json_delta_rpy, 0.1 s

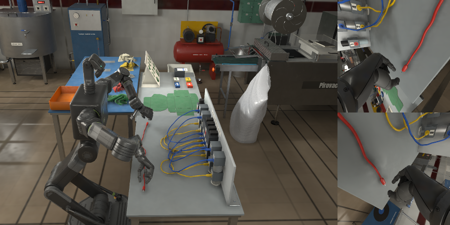R 318 -330 58, -23 -69 -68, 95 -3 -30, 13, tips 15 27 124, 15 66 125, 7 44 74, -10 40 66, -22 39 60. L 322 370 60, -8 68 -73, -94 20 29, 12, tips 15 -28 124, 15 -66 125, 6 -44 74, -10 -40 66, -21 -39 60. Base. Camera 369 -1594 1181, 5 88 -48, 100 -5 3

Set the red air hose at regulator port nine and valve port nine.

{"right": {"position": {"x": 1.2, "y": -0.6, "z": -0.6}}, "left": {"position": {"x": 1.0, "y": -0.7, "z": -1.1}}}
